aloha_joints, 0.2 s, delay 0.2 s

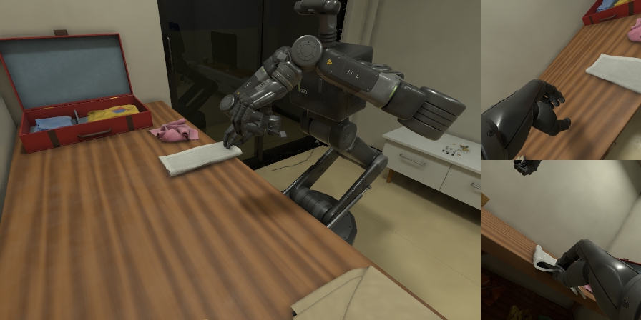R joints 54 27 -92 124 -48 -95 86, 474 -32 19, 81 1 -58, 58 1 81, 2, tips 16 36 125, 22 53 126, 4 53 126, -13 47 122, -28 49 110. L joints 101 57 -68 110 75 -75 33, 549 215 194, 9 -3 -100, -93 35 -10, 34, tips 15 -22 124, 21 -71 126, 4 -71 125, -13 -72 122, -28 -74 109. Torso joints 170. Base. Camera 909 732 471, -46 -73 -51, -84 53 0
[1.761, 0.994, -1.191, 1.916, 1.305, -1.301, 0.571, 0.36, 0.015, -0.022, 0.124, 0.021, -0.071, 0.126, 0.004, -0.071, 0.125, -0.013, -0.072, 0.122, -0.028, -0.074, 0.109, 0.949, 0.466, -1.598, 2.157, -0.843, -1.660, 1.497, 0.02, 0.016, 0.036, 0.125, 0.022, 0.053, 0.126, 0.004, 0.053, 0.126, -0.013, 0.047, 0.122, -0.028, 0.049, 0.110, 0.170, 0.000, 0.000, 0.000]

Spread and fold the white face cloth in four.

[1.758, 0.995, -1.193, 1.916, 1.303, -1.298, 0.571, 0.36, 0.015, -0.022, 0.124, 0.021, -0.072, 0.126, 0.004, -0.071, 0.126, -0.012, -0.071, 0.122, -0.027, -0.074, 0.109, 0.990, 0.453, -1.532, 2.217, -0.684, -1.699, 1.422, 0.00, 0.016, 0.055, 0.119, 0.020, 0.040, 0.122, 0.004, 0.047, 0.123, -0.012, 0.048, 0.122, -0.028, 0.050, 0.110, 0.172, 0.000, 0.000, 0.000]
